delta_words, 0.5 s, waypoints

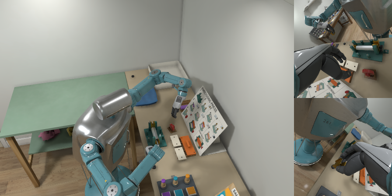R -19 1257 904, 0 100 0, -20 0 98, 16, tips 15 29 124, 24 60 125, 7 60 125. L 166 1229 1267, 0 100 0, 43 0 90, 41, tips 15 -19 124, 24 -75 125, 6 -75 125. Base. Camera 1423, -2 65 76, 100 3 0

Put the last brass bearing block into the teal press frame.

R right 39 down 16 away 194 tipaway 0 close 14t500507498i500498500m500496498 L right 0 close 1t500500500i500500500m500500500 B500500500
